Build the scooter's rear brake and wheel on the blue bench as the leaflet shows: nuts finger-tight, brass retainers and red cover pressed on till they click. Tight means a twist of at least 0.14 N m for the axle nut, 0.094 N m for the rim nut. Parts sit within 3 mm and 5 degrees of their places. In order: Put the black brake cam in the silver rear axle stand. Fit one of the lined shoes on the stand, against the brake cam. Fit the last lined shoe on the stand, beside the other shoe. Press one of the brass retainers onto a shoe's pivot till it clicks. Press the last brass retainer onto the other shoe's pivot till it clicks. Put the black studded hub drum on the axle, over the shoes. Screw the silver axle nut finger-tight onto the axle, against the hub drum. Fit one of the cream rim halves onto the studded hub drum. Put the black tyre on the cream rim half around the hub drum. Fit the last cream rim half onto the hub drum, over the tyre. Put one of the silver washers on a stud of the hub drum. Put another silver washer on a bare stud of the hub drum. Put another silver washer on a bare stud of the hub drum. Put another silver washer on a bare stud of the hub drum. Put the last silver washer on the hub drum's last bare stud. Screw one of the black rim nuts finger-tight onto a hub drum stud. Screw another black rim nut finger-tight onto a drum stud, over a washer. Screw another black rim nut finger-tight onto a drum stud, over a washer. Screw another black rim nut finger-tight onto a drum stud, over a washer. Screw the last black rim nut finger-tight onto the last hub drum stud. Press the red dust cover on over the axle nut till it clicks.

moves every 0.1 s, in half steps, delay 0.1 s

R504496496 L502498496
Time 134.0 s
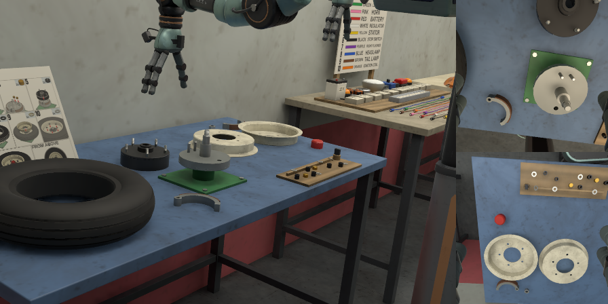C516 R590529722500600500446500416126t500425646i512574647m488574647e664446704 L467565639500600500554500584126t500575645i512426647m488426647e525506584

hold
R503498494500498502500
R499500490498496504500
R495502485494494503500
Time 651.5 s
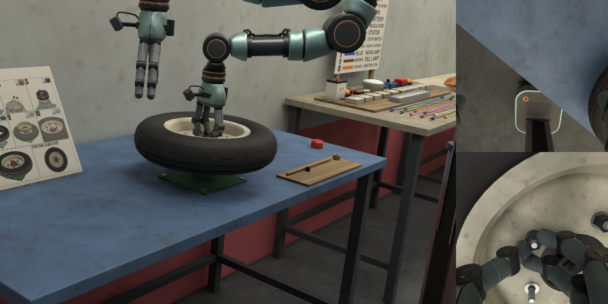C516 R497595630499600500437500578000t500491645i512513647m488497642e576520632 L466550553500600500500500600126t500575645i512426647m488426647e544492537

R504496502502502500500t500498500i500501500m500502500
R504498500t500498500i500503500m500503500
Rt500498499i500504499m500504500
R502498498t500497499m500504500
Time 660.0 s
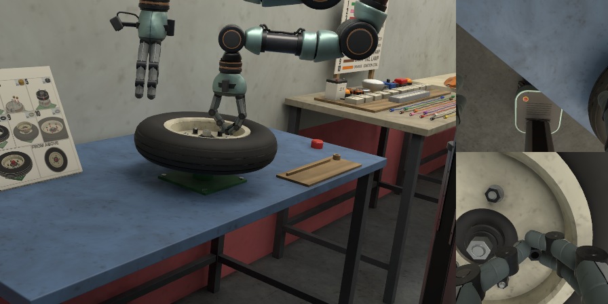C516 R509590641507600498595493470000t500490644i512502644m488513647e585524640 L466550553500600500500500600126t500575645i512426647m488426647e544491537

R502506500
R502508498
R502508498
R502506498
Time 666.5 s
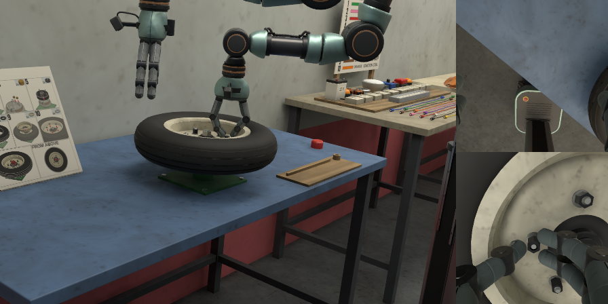C516 R510591638500600500400500491010t500486645i512513647m488514647e589525638 L466550553500600500500500600126t500575645i512426647m488426647e544491537

R504498504500384500500
R504498504500384500500
R502498504500382500500
R500498502500384500500
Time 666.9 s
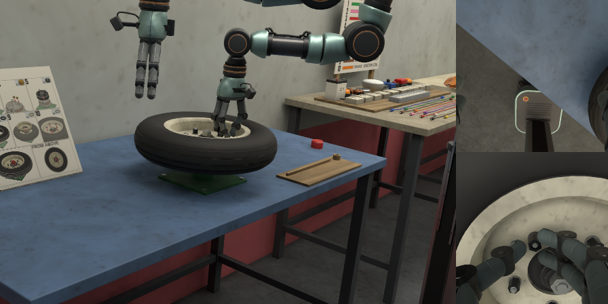C516 R510591639500600500440500420010t500486645i512513647m488514647e590525638 L466550553500600500500500600126t500575645i512426647m488426647e544491537

R498498502500384500500
R498498502500380500500
R498498502500380500500
R498496500500382500500
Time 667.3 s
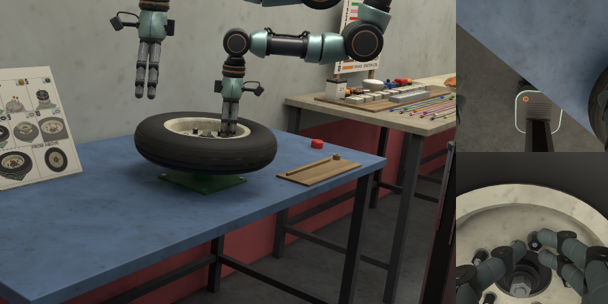C516 R509591640500600500519500402010t500486645i512513647m488514647e589525639 L466550553500600500500500600126t500575645i512426647m488426647e544491537

R498496498500380500500
R498498498500384500500
R498502496500384500500
R500506496500388500500
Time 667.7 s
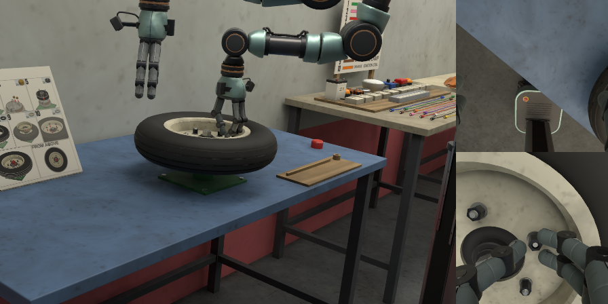C516 R509592640500600500586500449010t500486645i512513647m488514647e588525639 L466550553500600500500500600126t500575645i512426647m488426647e544491537

R502510496500430500500
R502512498500470500500t500503500i500497500m500496500
Rt500504499i500496499m500497499
R502502500t500503500i500497500m500497500
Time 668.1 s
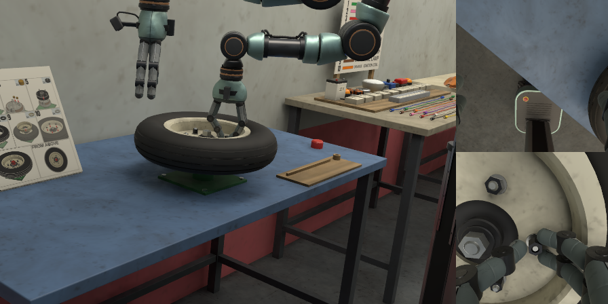C516 R508594639501600500598499478007t500488645i512512647m488512647e587524638 L466550553500600500500500600126t500575645i512426647m488426647e544491537

Rt500503499i500497499m500497499
Rt500506498i500495498m500495498
Rt500505498m500496498
Rm500496499
Ri500498499
hold
Rt500503499i500498500m500497499
hold
R502498500502508500500t500502499i500499500m500498499
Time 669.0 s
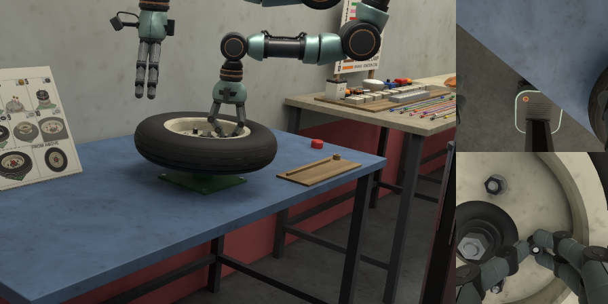C516 R508594639500600500598500478003t500490645i512509646m488510646e588524639 L466550553500600500500500600126t500575645i512426647m488426647e544491537

R502498500502546500500
R504498500500588502500
R504498502500612502500t500502499
R504498502500616500500
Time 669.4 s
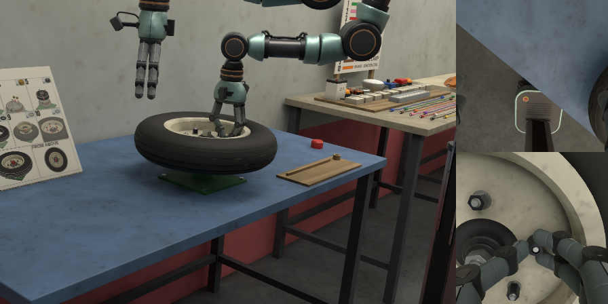C516 R509594640500600500574500432003t500489645i512509646m488510646e588525639 L466550553500600500500500600126t500575645i512426647m488426647e544491537

R504498500500618500500t500503499
R504498500500618500500i500498499m500497499
R504498500500618500500t500504499m500496499
R504498498500616500500
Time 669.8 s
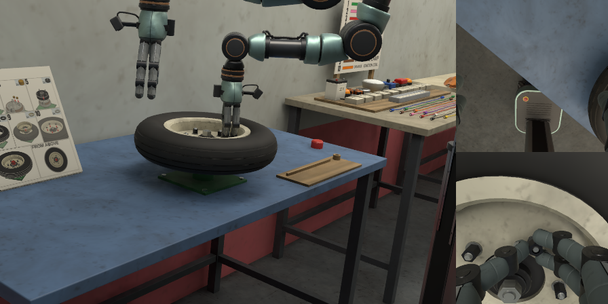C516 R509594640500600500499500400003t500490645i512509646m488510646e588525639 L466550553500600500500500600126t500575645i512426647m488426647e544491537

R504498498500618500500
R504498498500618500500t500502499i500499500m500497499
R504498498500616500500m500498499
R502498496502618500500t500501499i500500501m500499499
